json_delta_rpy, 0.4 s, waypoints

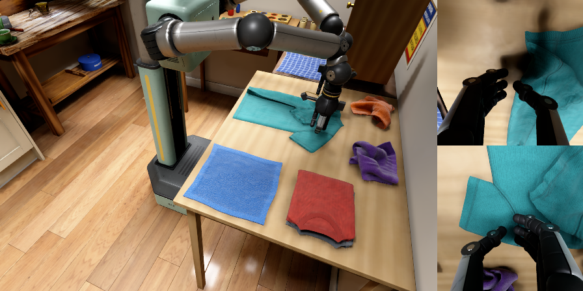R 664 -123 840, -2 0 -100, -1 100 0, 12, tips 0 -15 145, 23 14 146, 0 14 147, -23 14 147. L 652 105 849, -2 0 -100, -1 -100 0, 9, tips 0 14 145, 23 -12 147, 0 -12 147, -23 -12 147. Base. Camera 614 -1000 1508, -27 66 -70, 92 39 1

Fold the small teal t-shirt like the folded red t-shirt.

{"right": {"position": {"x": 20.0, "y": 5.8, "z": -20.8}, "rotation": {"roll": 10.2, "pitch": -0.5, "yaw": -0.3}, "thumb": {"thumb_x": 0.0, "thumb_y": -0.5, "thumb_z": -0.6}, "index": {"index_x": 0.0, "index_y": 0.3, "index_z": 0.1}, "middle": {"middle_x": 0.0, "middle_y": -0.3, "middle_z": -0.4}, "ring": {"ring_x": 0.0, "ring_y": 0.4, "ring_z": -0.6}}, "left": {"position": {"x": 20.5, "y": -70.3, "z": 2.1}, "rotation": {"roll": -10.5, "pitch": -0.7, "yaw": 0.5}, "thumb": {"thumb_x": 0.0, "thumb_y": -0.1, "thumb_z": 0.1}, "index": {"index_x": 0.0, "index_y": -0.3, "index_z": 0.1}, "middle": {"middle_x": 0.0, "middle_y": -0.3, "middle_z": 0.1}, "ring": {"ring_x": 0.0, "ring_y": -0.3, "ring_z": 0.1}}, "base": {"forward": 0.1, "left": 0.0, "turn_left": 0.0}}
